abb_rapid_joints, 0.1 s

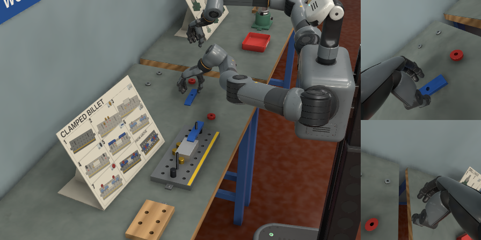R joints 67 101 -66 87 -104 65 -128, 575 -512 1030, 0 0 -100, 73 -68 0, 40, tips 17 18 123, 26 74 124, 6 75 124, -15 75 121. L joints 90 -11 -84 54 50 -71 85, 559 -296 905, 0 0 -100, -99 13 0, 46, tips 17 -16 123, 26 -78 125, 6 -78 125, -15 -78 121. Torso joints 619. Camera 255 1572 2025, 16 -81 -56, -98 -18 -1
T_ROB_R: MoveAbsJ [66.8,100.8,-66.0,86.8,-103.8,65.4,-127.8], vmax, fine, tool0;
T_ROB_R: g_MoveTo 39.7;
T_ROB_R: Set_thumb [16.5,18.5,123.1];
T_ROB_R: Set_index [26.0,74.4,124.4];
T_ROB_R: Set_middle [5.6,74.8,124.5];
T_ROB_R: Set_ring [-15.1,75.2,121.1];
T_ROB_L: MoveAbsJ [89.5,-11.4,-83.8,53.6,50.4,-71.0,84.8], vmax, fine, tool0;
T_ROB_L: g_MoveTo 45.9;
T_ROB_L: Set_thumb [17.2,-15.7,123.1];
T_ROB_L: Set_index [26.4,-78.0,124.8];
T_ROB_L: Set_middle [5.6,-78.2,124.6];
T_ROB_L: Set_ring [-15.4,-77.9,120.7];
Set_torso [619.1];

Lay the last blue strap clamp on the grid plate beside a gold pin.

T_ROB_R: MoveAbsJ [67.0,99.9,-65.8,86.7,-104.3,65.3,-127.3], vmax, fine, tool0;
T_ROB_R: Set_thumb [16.6,17.9,123.1];
T_ROB_R: Set_index [26.4,74.0,124.3];
T_ROB_R: Set_middle [5.6,74.9,124.5];
T_ROB_R: Set_ring [-15.5,75.2,121.1];
T_ROB_L: MoveAbsJ [89.1,-10.2,-83.7,54.7,50.0,-71.3,85.2], vmax, fine, tool0;
T_ROB_L: g_MoveTo 45.8;
T_ROB_L: Set_thumb [17.3,-15.7,123.1];
T_ROB_L: Set_index [26.2,-78.1,124.7];
T_ROB_L: Set_ring [-15.7,-78.0,120.7];
